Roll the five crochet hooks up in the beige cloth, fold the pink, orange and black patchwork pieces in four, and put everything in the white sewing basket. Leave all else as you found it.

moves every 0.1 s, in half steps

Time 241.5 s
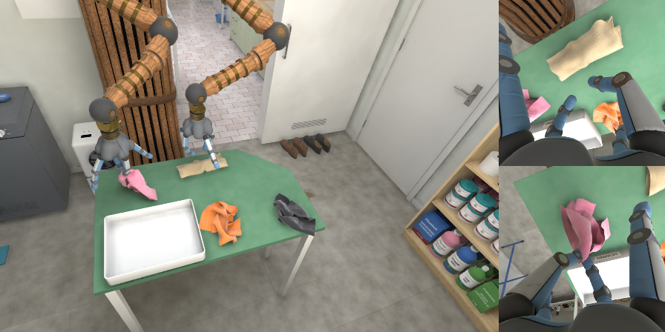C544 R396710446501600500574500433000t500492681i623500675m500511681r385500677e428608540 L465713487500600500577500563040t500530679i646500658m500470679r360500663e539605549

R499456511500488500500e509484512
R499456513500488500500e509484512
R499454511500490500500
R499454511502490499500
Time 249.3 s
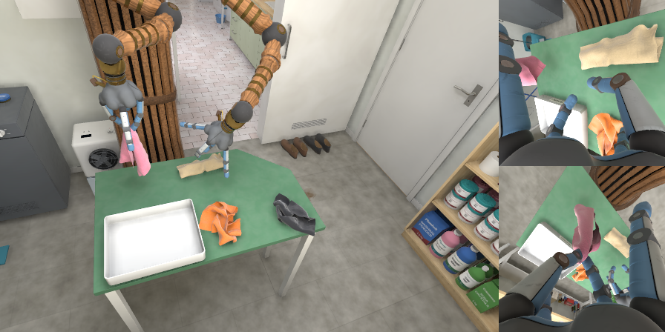C544 R408663458500600500594500535000t500492681i623500675m500511681r385500677e429601559 L471708478444582508545523586035t500528679i645500659m500473679r355500659e539610565

R510480508500470500500e511476503 L506492492506488521500
R510482508500470500500e501494504 L506492490508488521500
R510484508500472500500e497504505 L506494490508488521500
R510484506500472500500e497506505 L506494490505490519500
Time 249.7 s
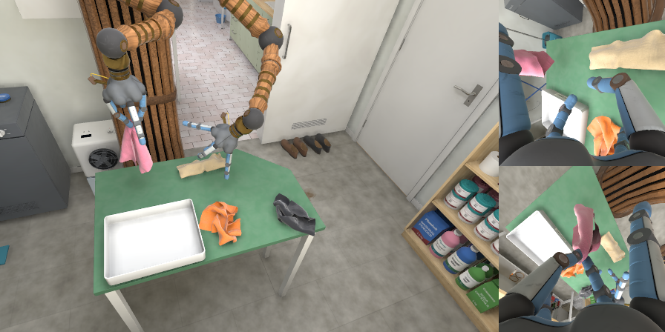C544 R411659459500600500584500555000t500492681i623500675m500511681r385500677e430598561 L473706476430572506533524591035t500528679i645500659m500473679r355500659e536615566

R510482506500472500500e497506503 L506494490505490519500
R510482508500472500500e497504505 L501494489508490521500
R510486508500472500500 L497494490510490520500
R510488508500470500500 L491496490511492518500
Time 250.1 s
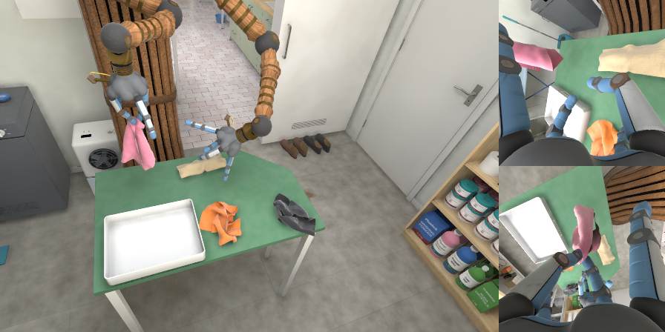C544 R414656460500600500572500570000t500492681i623500675m500511681r385500677e429599562 L473705473421561505524523594035t500528679i645500659m500473679r355500659e533620565

R511490510500470500500 L487498489511494518500
R513492509499472498500 L482500488512496520500
R513492509499472498500 L480500489513498519500
R513492509500472500500e497504503 L478500489513498517500
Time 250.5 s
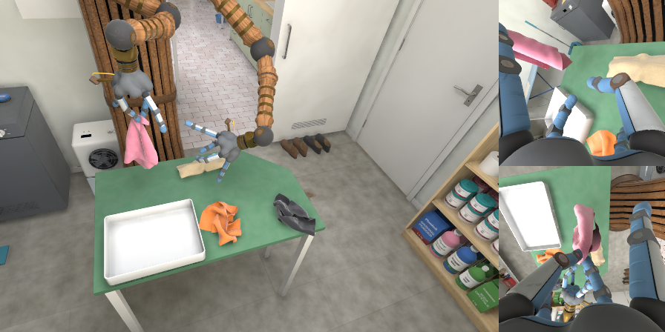C544 R418654462500600500552500586000t500492681i623500675m500511681r385500677e427602564 L470704470412547508518516597035t500528679i645500659m500473679r355500659e528624559

R513492509500472500500e499500502 L478500489513496517500
R513492509500470500500 L480500489513496517500
R513492509500470500500 L480500489513496517500
R513492509501472498500e484530496 L478500489513498519500e473512455
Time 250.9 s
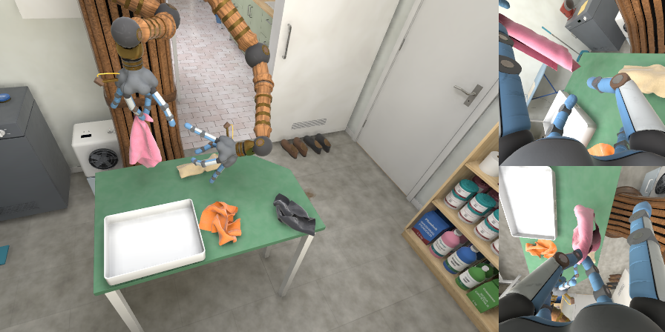C544 R421652464500600500531500595000t500492681i623500675m500511681r385500677e426604565 L466704467406533510513508599035t500528679i645500659m500473679r355500659e523628552

R513492509501472498500e467560486 L480498489512498520500e473510455
R512494507500474500500e450586476 L480500489511496518500
R512496507498478501500e450578476 L481500491512496515500
R506498507499486498500e471542485 L484498494509498510500
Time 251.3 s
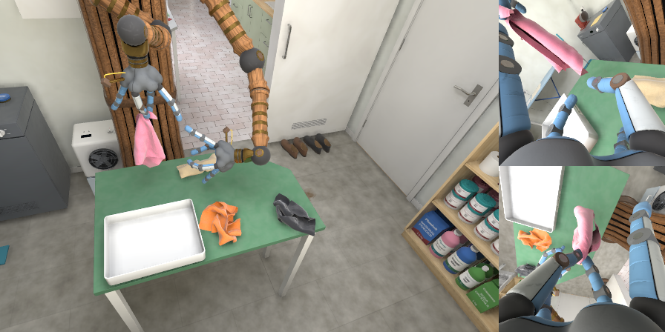C544 R425651465499600499514501599000t500492681i623500675m500511681r385500677e416619562 L462704465402520510510501599035t500528679i645500659m500473679r355500659e517631544

L489498499504500507500
hold
hold
L498498501
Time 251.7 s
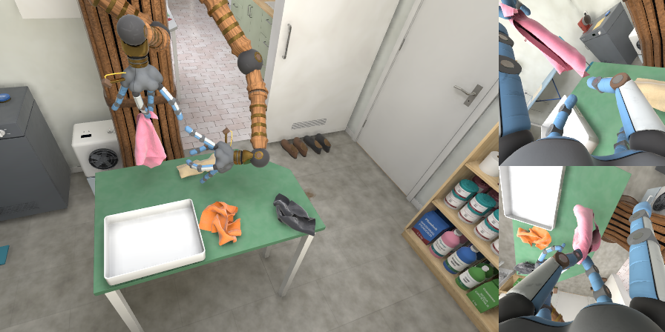C544 R425651465500600500513500599000t500492681i623500675m500511681r385500677e415620562 L461704464402517510510500599035t500528679i645500659m500473679r355500659e515631542

hold
R496500501
hold
hold
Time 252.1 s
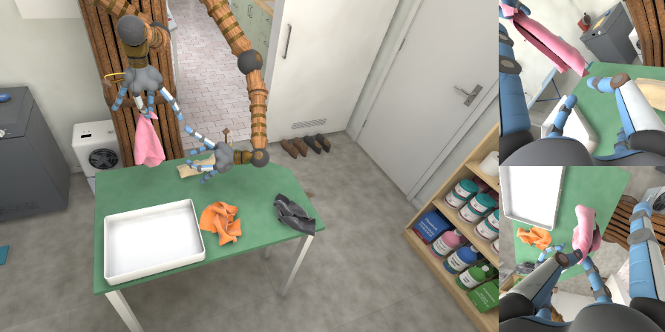C544 R425652465501600500513500599000t500492681i623500675m500511681r385500677e415620562 L461704464402517510510500599035t500528679i645500659m500473679r355500659e515631541

R496500501
hold
hold
hold
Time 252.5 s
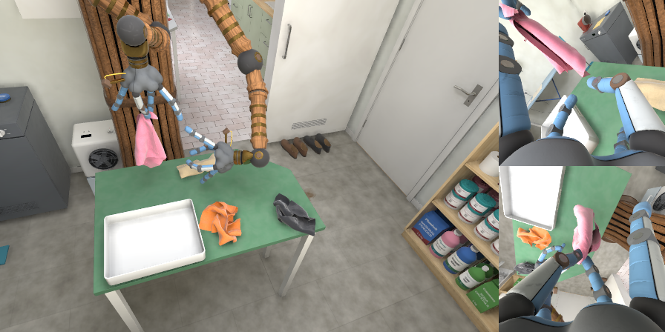C544 R425652465500600500513500599000t500492681i623500675m500511681r385500677e415621562 L461704464402517510510500599035t500528679i645500659m500473679r355500659e515631542

hold
hold
hold
hold
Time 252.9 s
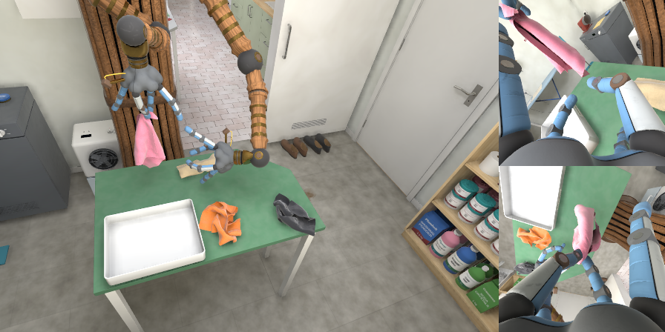C544 R425652465500600500513500599000t500492681i623500675m500511681r385500677e415621562 L461704464402517510510500599035t500528679i645500659m500473679r355500659e515631542

hold
hold
hold
hold
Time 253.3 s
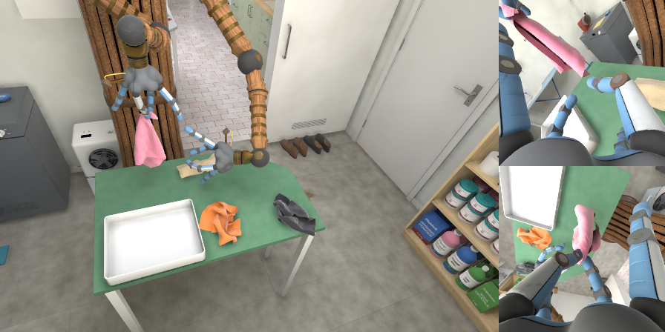C544 R425652465500600500513500599000t500492681i623500675m500511681r385500677e415621562 L461704464402517510510500599035t500528679i645500659m500473679r355500659e515631542

hold
hold
hold
hold
hold
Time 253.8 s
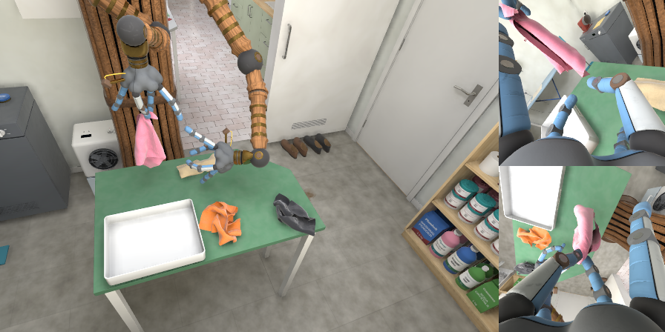C544 R425652465500600500513500599000t500492681i623500675m500511681r385500677e415621562 L461704464402517510510500599035t500528679i645500659m500473679r355500659e515631542

hold
Lt500499500
L488496501500498500500t500495500m500505500
L479492497500496500500
L464490495501494502500t500495500m500505500
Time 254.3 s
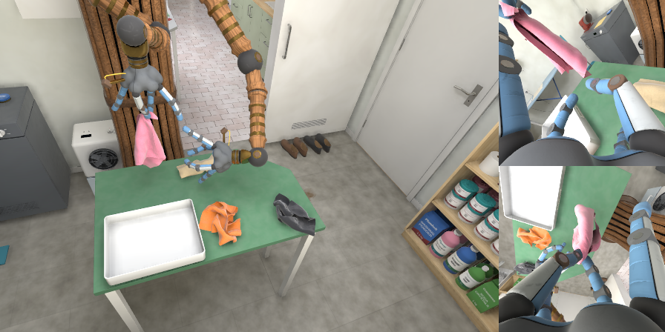C544 R425652465500600500513500599000t500492681i623500675m500511681r385500677e415621562 L459703464402517508508500600027t500523679i645500659m500476679r355500659e515632543

L452486492501492502500t500498499i501500499m500503499
L444484490501492502500t500493497i499500501m500509496r501500501
L441484489501492502500t500498499i501500499m500503499r499500499e490514517
L442486491501490502500t500494497i499500501m500509495r502500501e492512517
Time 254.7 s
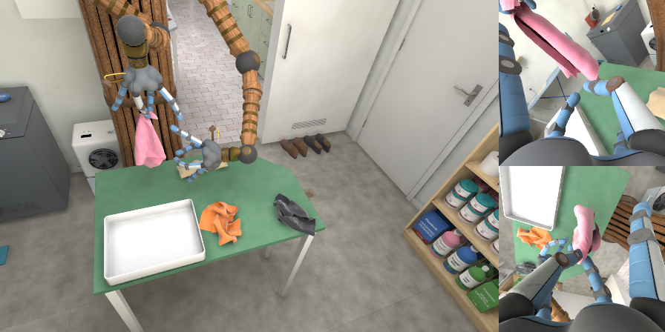C544 R425652465500600500513500599000t500492681i623500675m500511681r385500677e415621562 L447700461401516502502500600017t500518677i644500659m500482677r356500659e513635548

L446486492499490504500t500491495i495500504m500514492r505500504e490514517
L461488494t500501501i502500498m500499501r498500498
L474492497500496500500t500499500i500500499m500502500r497500497
Lt500497499i496500503m500505498r499500499
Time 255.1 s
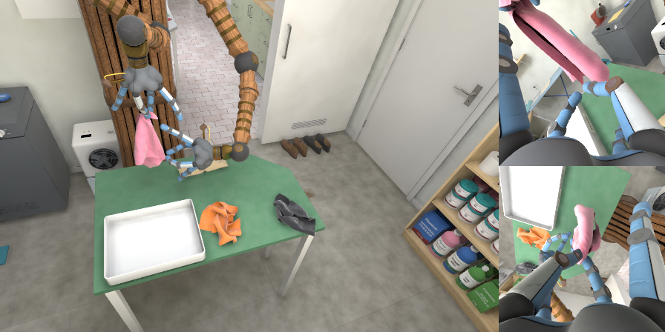C544 R425652465500600500513500599000t500492681i623500675m500511681r385500677e415621562 L439698459401514498498500600009t500515676i643500660m500487675r361500663e512637552

L494498502t500505503i503500497m500493504r497500497
Lm500491505r496500497
hold
Lt500505501m500493502
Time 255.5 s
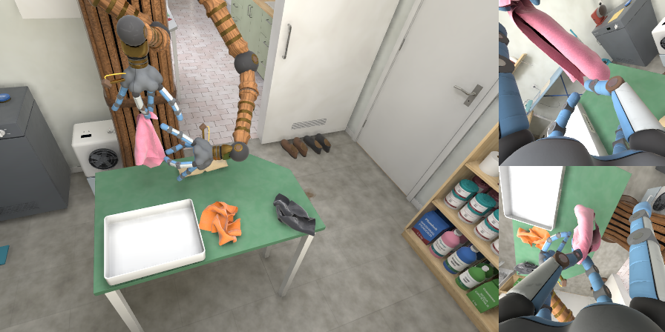C544 R425652465500600500513500599000t500492681i623500675m500511681r385500677e415621562 L439698459401514498498500600019t500520679i645500658m500481678r361500663e512638552

L494498502m500495501r495500496
L492498500m500497500r495500496
L487498497r495500496
L482498496
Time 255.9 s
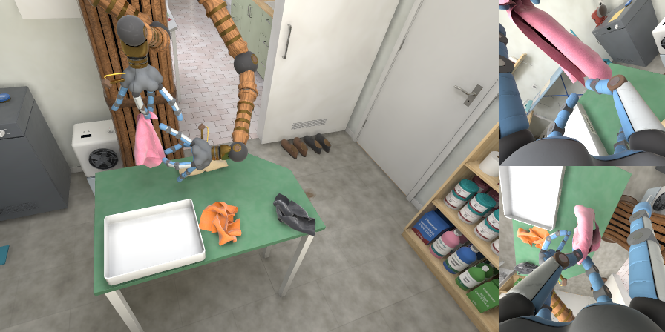C544 R425652465500600500513500599000t500492681i623500675m500511681r385500677e415621562 L438698458401514498498500600026t500523679i646500657m500477679r355500659e511638552

L479496497
L476496496
L476496496
L476496496
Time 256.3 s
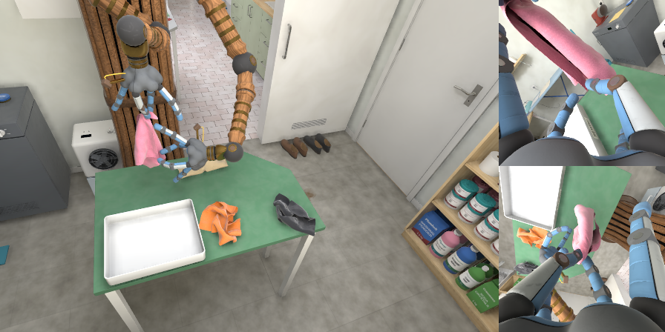C544 R425652465500600500513500599000t500492681i623500675m500511681r385500677e415621562 L434698457401514498498500600026t500523679i646500657m500477679r354500658e510639551

L476498494
L476500494
L476498494e495500489
L478498496e495500489
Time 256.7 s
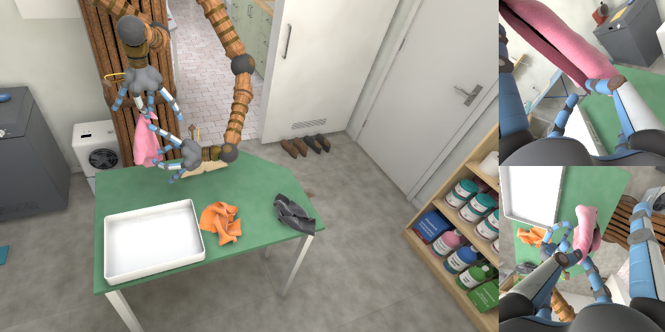C544 R425652465500600500513500599000t500492681i623500675m500511681r385500677e415621562 L429698456401514498498500600026t500523679i646500657m500477679r354500657e508640549

L482498496e495500491
L487498499e496500493
hold
hold
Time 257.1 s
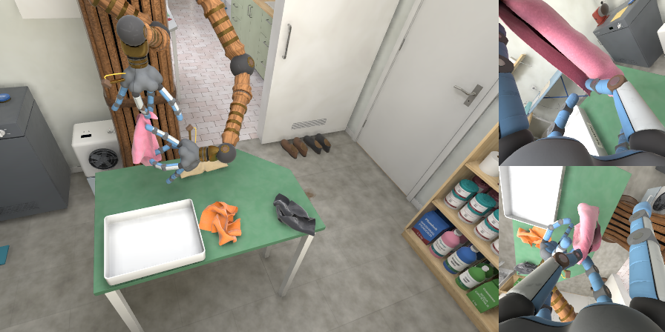C544 R425652465501600500513500599000t500492681i623500675m500511681r385500677e415620562 L427698455401514498498500600026t500523679i646500657m500477679r354500657e507639549

hold
hold
hold
hold
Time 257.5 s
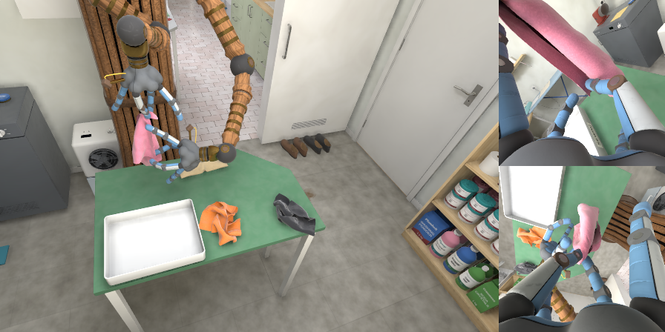C544 R425652465500600500513500599000t500492681i623500675m500511681r385500677e415620562 L427698455401514498498500600026t500523679i646500657m500477679r354500657e507640549

hold
hold
hold
hold
L490500501t500498500m500502500
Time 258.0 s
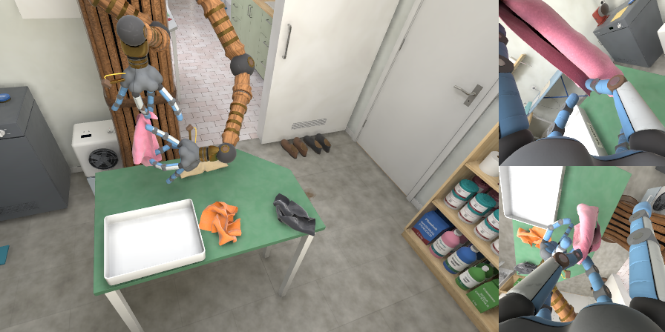C544 R425652465500600500513500599000t500492681i623500675m500511681r385500677e415620562 L427698455401514498498500600026t500523679i646500657m500477679r354500657e507640549

L484500500t500495500m500505500
L482498501
L486498502t500495500m500505500
Lt500495500m500505500
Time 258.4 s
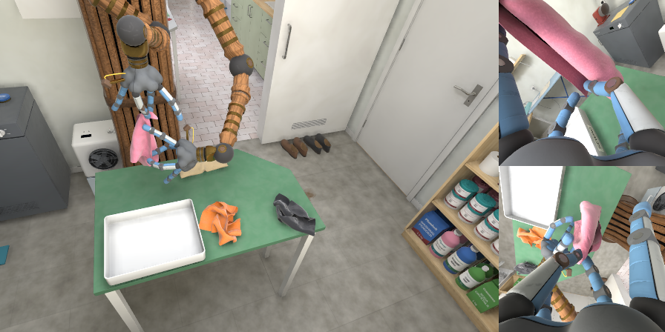C544 R425652465501600500513500599000t500492681i623500675m500511681r385500677e415620562 L424698455401514498498500600017t500518679i646500657m500482679r354500657e506640549

Lt500495500m500505500
Lt500495500m500505500
Lt500495500m500506500
Lt500495500m500506500
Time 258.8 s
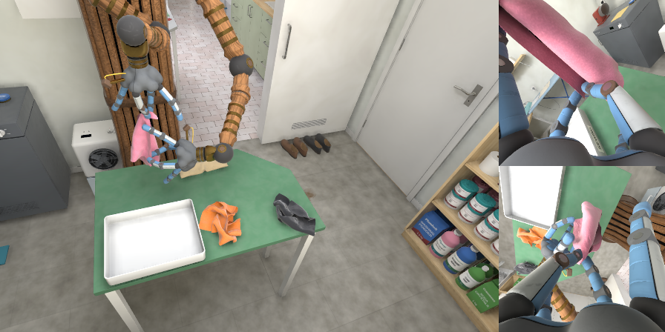C544 R425652465500600500513500599000t500492681i623500675m500511681r385500677e415620562 L424698455401514498498500600005t500512679i646500657m500487679r354500657e506640549

Lt500495500m500506500
Lt500495500m500507501
Lt500494500m500508501
Lt500492500m500509499
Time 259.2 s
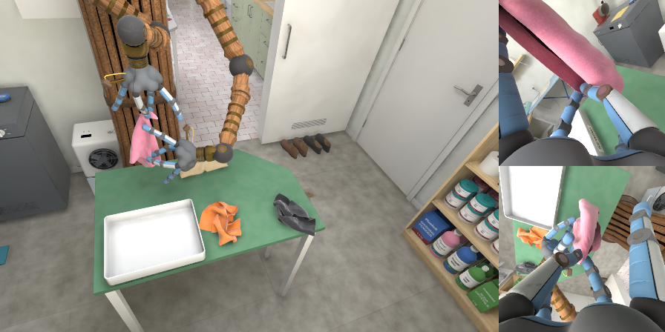C544 R425652465501600500513500599000t500492681i623500675m500511681r385500677e415620562 L424698455401514498498500600000t500508681i646500657m500490683r354500657e506640549

Lt500491495i498500502m500515493r502500502
Lt500485490i495500505m500526487r507500506
Lt500480486i492500506m500533481
Li492500506r508500506
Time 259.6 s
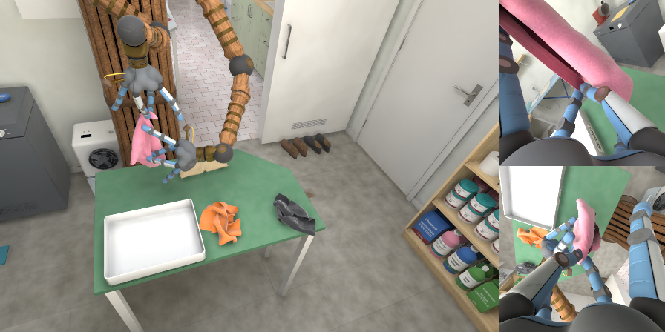C544 R425652465500600500513500599000t500492681i623500675m500511681r385500677e415620562 L424698455401514498498500600000t500508681i644500660m500493683r357500661e506640549

Li492500506r508500506
Li492500506r508500506
Li492500505r508500505
Li492500505r508500505
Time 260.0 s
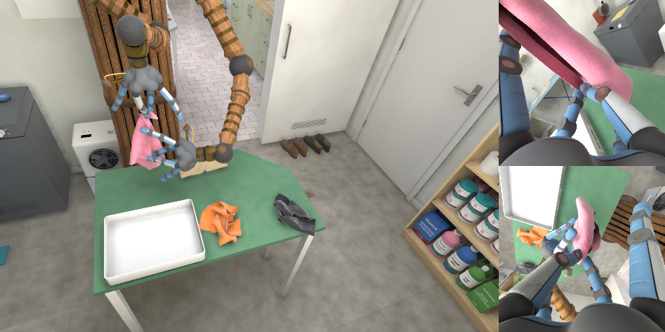C544 R425652465500600500513500599000t500492681i623500675m500511681r385500677e415620562 L424698455401514498498500600000t500508681i632500668m500494682r368500669e506640549

Li492500505r508500505
Li492500505r508500505
Li491500505r508500504
Li493500504
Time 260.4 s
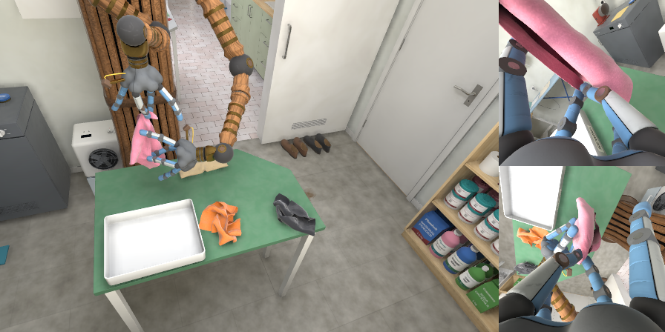C544 R425652465500600500513500599000t500492681i623500675m500511681r385500677e415620562 L424698455401514498498500600000t500508681i622500674m500494682r378500674e506640549

Li494500503r504500502
Lr504500502
hold
Li498500500
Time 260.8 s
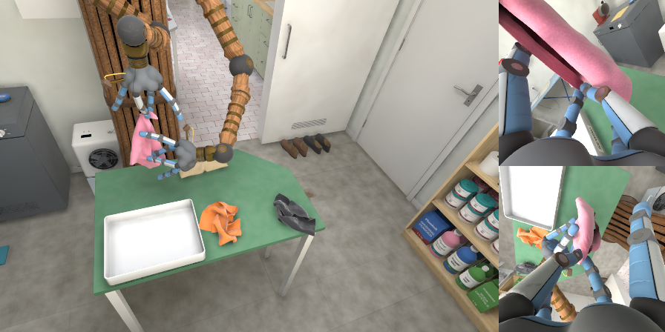C544 R425652465500600500513500599000t500492681i623500675m500511681r385500677e415620562 L424698455401514498498500600000t500508681i617500677m500494682r383500677e506640549

hold
Lr501500500
R492502502500502500500 L499500504501498502500
R484506500500506500500 L504502507499496502500
R473510499500512500500e507492502 L512502515499494502500
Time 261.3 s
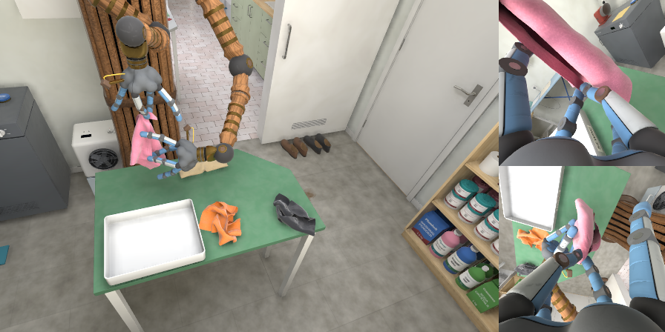C544 R424652465500600500514500599000t500492681i623500675m500511681r385500677e415621562 L424698455401513497497500600000t500508681i615500677m500494682r385500677e506641550

R462516496500518500500e519476507 L520504521499490502500
R456520497500520500500e516478506 L523504525496490499500t500479487
R454520498501522502500e514482505 L523500525492490494500
R457518495499520502500e519472503 L518496522491492488500
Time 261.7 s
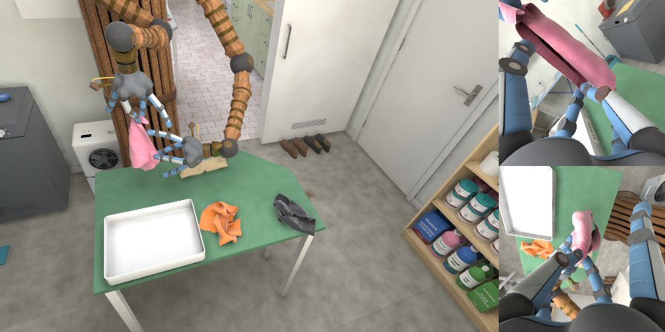C544 R416656464500600500527500596000t500492681i623500675m500511681r385500677e418617563 L429699459401513490490503599000t500509681i615500677m500494682r385500677e507643561

R464516495498516501500e519474501 L512492520489496482500
R470512498500512500500 L507488517487498481500
R472510497501512502500 L506488515486496479500e532478535
R474510497499512502500 L504486514486496477500
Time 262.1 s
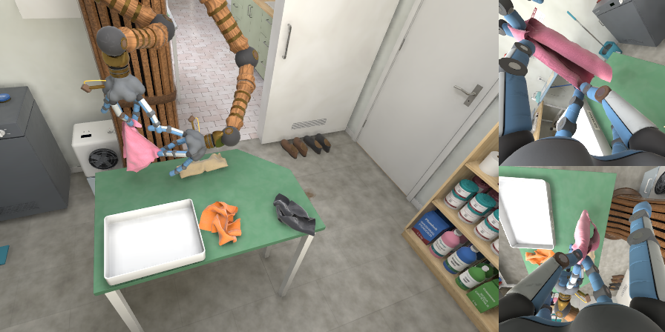C544 R409660463500600500540500592000t500492681i623500675m500511681r385500677e420614563 L432698463405526483487515598000t500509682i615500677m500495682r385500677e513639571

R475512499498510501500 L504486514486498477500
R475510500500508500500 L502486514486500477500
R477508498500508500500 L501484512487502476500
R479508497500506500500 L500484508487504476500
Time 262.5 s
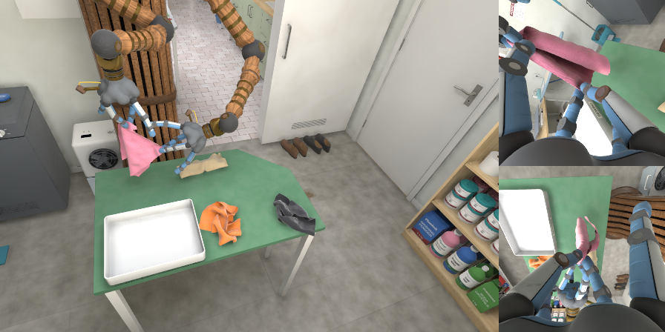C544 R405662462500600500545500589000t500492681i623500675m500511681r385500677e419615563 L434696466410539479489526596000t500509682i615500677m501495682r385500677e521633576

R479508499500504500500 L498484507490506478500
R481506499 L494484508489508476500
R481506499500502500500 L494482510489508476500
R481506499500504500500 L496482509489506476500
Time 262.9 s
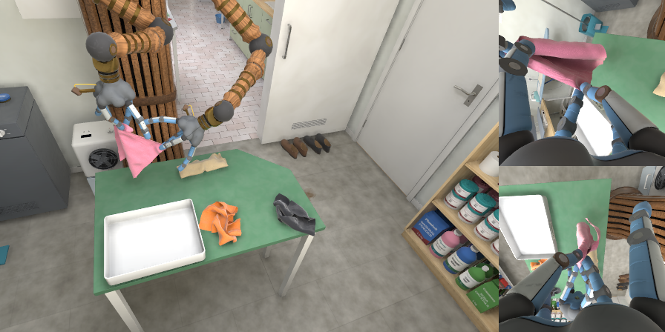C544 R401664461500600500548501588000t500492681i623500675m500511681r385500677e418616561 L434693467418553480499535594000t500509682i615500677m501495682r385500677e528626575

R482506501500504500500 L496484509491506475500e536458480
R482508501 L494484510491508475500e534456474
R481508499500502500500 L494484510491508475500
R481506497 L492482508494508477500
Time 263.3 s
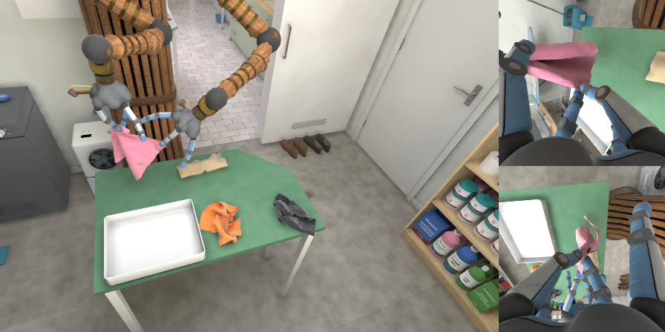C544 R398666461500600500550500587000t500492681i623500675m500511681r385500677e418618561 L434690469428566479511540591000t500509682i615500677m501495682r385500677e535617570

R481506499500502500500e502500493 L489482507498508476500
R482506501e503500495 L489482505499508473500
R483506498e500502494 L489482505501508473500
R483506498 L489482505501508475500
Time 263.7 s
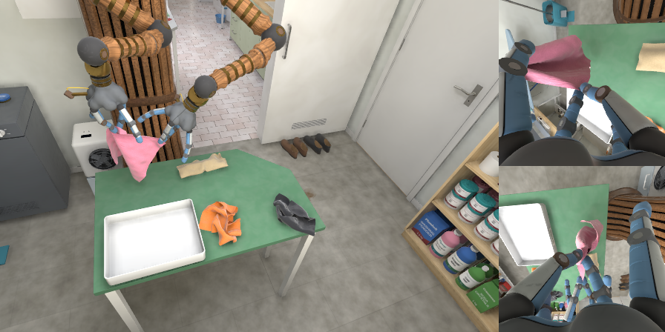C544 R394668460500600500551500586000t500492681i623500675m500511681r385500677e418618559 L433686470442580483526538589000t500509681i615500677m501495682r385500677e539610560

R483506498 L487482506501508475500
R482504501 L487482506501508475500
R482504501 L487482506501508473500
R484506500 L487482506503508472500
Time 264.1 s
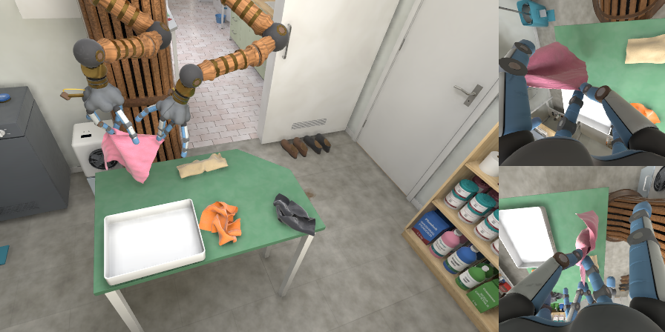C544 R391669460500600500551500586000t500492681i623500675m500512681r385500677e417620559 L431683471458590486537531587000t500509681i615500677m501494682r385500677e539605547

R483508498 L485480506505508474500
R481508499 L483480505506504476500
R479506499 L481478505507502473500
R479506499 L479478506507502473500
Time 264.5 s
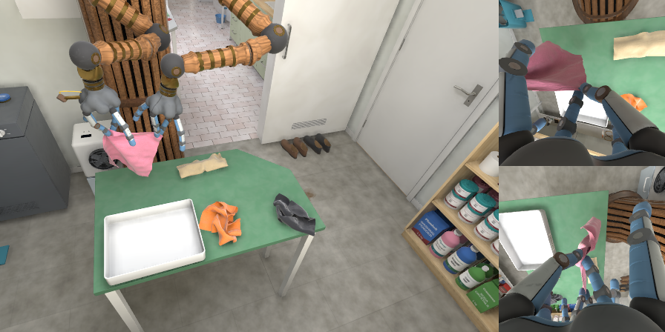C544 R387671459500600500551500586000t500492681i623500675m500512681r385500677e416621557 L429679472476597492545519587000t500508681i615500677m501494682r385500677e534601530

R479508499 L478478504510502475500e463474410
R481508499 L478480504510500475500e458476414
R483506498 L480480503508500475500e456476421
R485506500 L485484504505500482500
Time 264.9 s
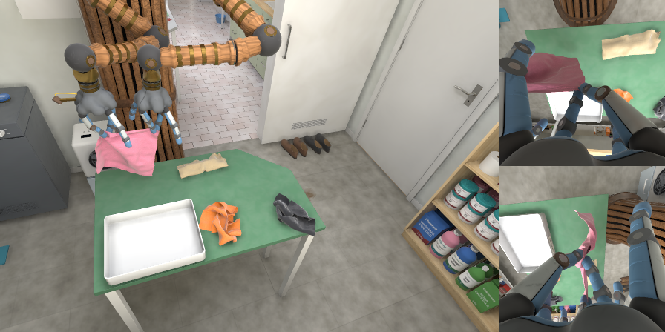C544 R384673459500600500551500586000t500492681i623500675m500512681r385500677e415623556 L425675473494600498548505588000t500508681i615500677m501494682r385500677e525596512

R488504501 L489488505505500486500
hold
hold
hold
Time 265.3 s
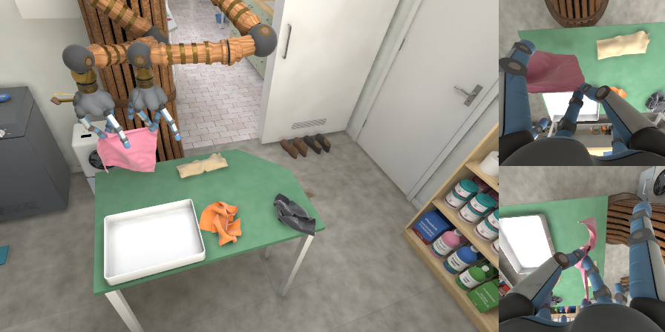C544 R383673459500600500551500586000t500492681i623500675m500512682r385500677e414623556 L424674473500600500548500588000t500508681i615500677m501494682r385500677e522595507

hold
hold
hold
L496498501
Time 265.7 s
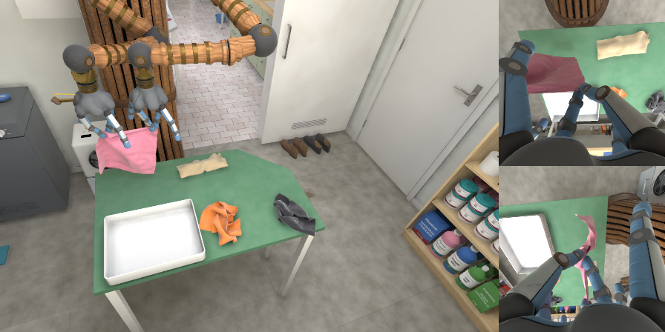C544 R383673459500600500551500586000t500492681i623500675m500512682r385500677e414623556 L425674473500600500548500588000t500508681i615500677m501494682r385500677e522595507

hold
hold
hold
hold
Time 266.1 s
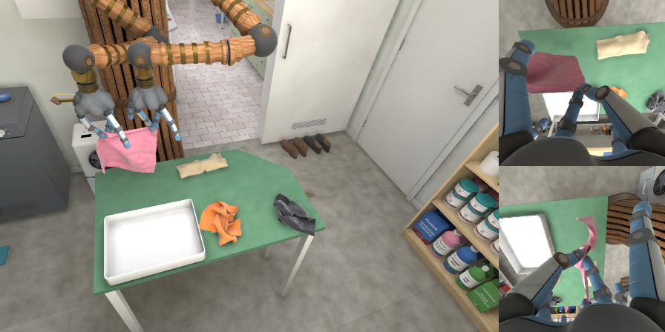C544 R383673459500600500551500586000t500492681i623500675m500512682r385500677e414623556 L424673473500600500548500588000t500508681i615500677m501494682r385500677e522595507

hold
hold
hold
hold
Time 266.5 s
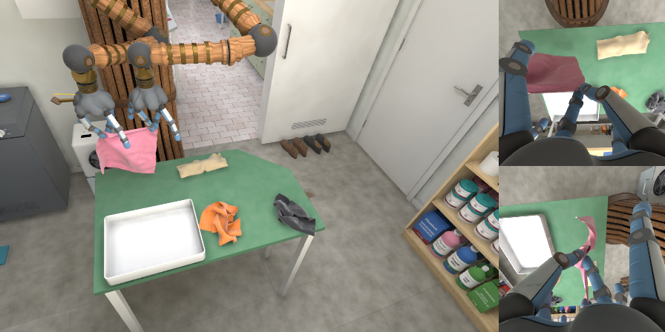C544 R383673459500600500551500586000t500492681i623500675m500512682r385500677e414623556 L424673473500600500548500588000t500508681i615500677m501494682r385500677e522595507

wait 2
R496496501t500520488i506500497m500472482r499500500 L498496501
R498494501t500511492m500482487r492500496 L498492501
R499488498t500490499i512500492m500501494r480500489 L500488500
R501484498500502500500t500485497i515500489m500514497r473500483e511490489 L502484499
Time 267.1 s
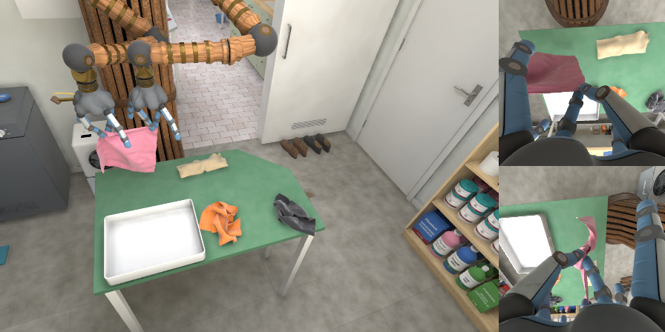C544 R383672458500600500551500586001t500492680i629500671m500512680r377500673e415623555 L425672473500600500548501588000t500508681i615500677m501494682r385500677e522594507

R501480498t500478500m500517499r479500487 L502480499
R502478499t500484499m500517502r487500490 L501478498
R502480499t500493500i505500496m500508501r494500495 L503478497
R503480497500502500500i505500496m500502501 L503478497
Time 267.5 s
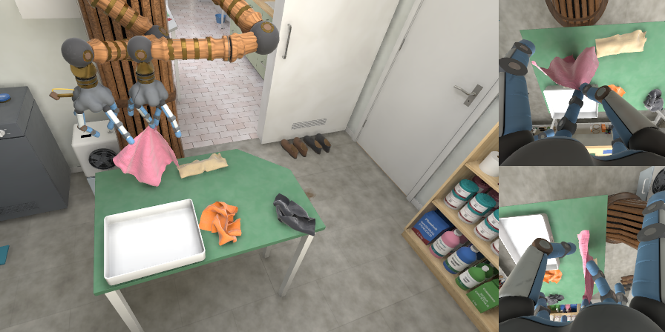C544 R384668458499600500552500586037t500471678i638500664m500528678r357500660e416622554 L426668472500600500548501588000t500508681i615500677m501494682r385500677e523592507

R503478497i505500496 L501480498
R501478498499502498500t500501500i505500495 L501480498
R501480498i504500496 L501478498
R501480498500502500500i504500496 L501478498
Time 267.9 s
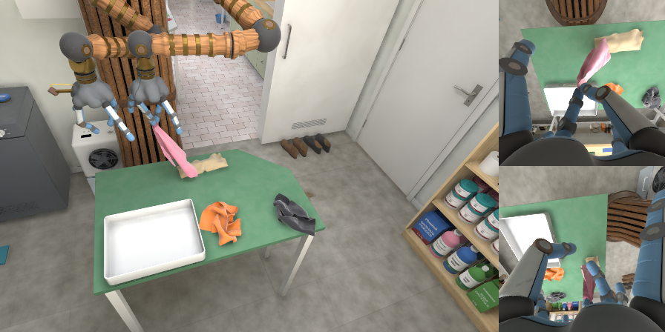C544 R385663457500600500553500585036t500472679i642500661m500528679r354500658e418620552 L427663471500600500548501588000t500508681i615500677m501494682r385500677e524590507

R501482498 L503480497502498499500
R499484498500502500500 L505482497501494498500
R495488497500504500500 L506486498499488498500
R493494498500506500500e509490487 L508490498500480500500
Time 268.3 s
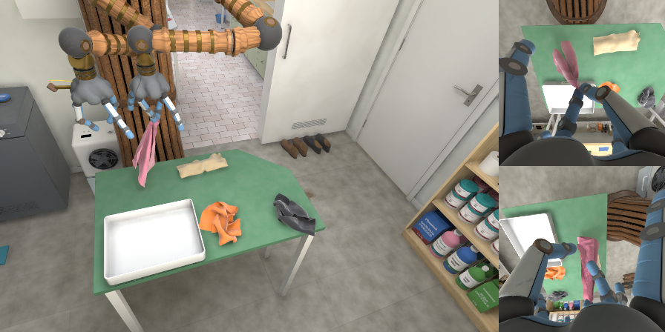C544 R386660456500600500554500584036t500472679i642500661m500528679r354500657e419619550 L429660470500600500545500589000t500508681i615500677m501494682r385500677e525588507

R491498498500508500500e510490489 L510494497500476500500
R489498499500508500500 L512496499500474500500e509502512
R487498499500506500500 L512496499500472500500
R487500499499506498500 L512494497500472500500
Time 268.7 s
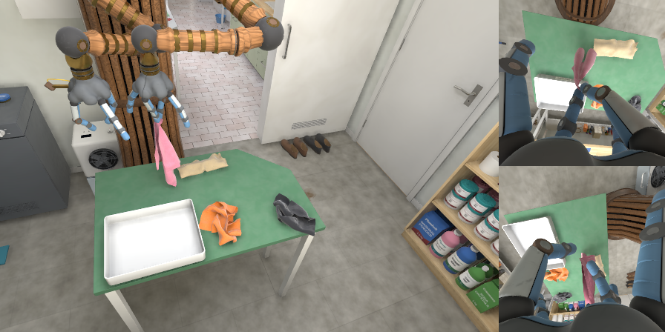C544 R384660455499600500559500581036t500472679i642500661m500528679r354500657e420618548 L432659469500600500525500597000t500508681i615500677m500494682r385500677e527589510

R487500499499508498500 L510494497500472500500
R487500499500508500500 L510496497499472498500
R489498499500508500500 L512496497499472498500
R489498499500506500500 L512496499500474500500
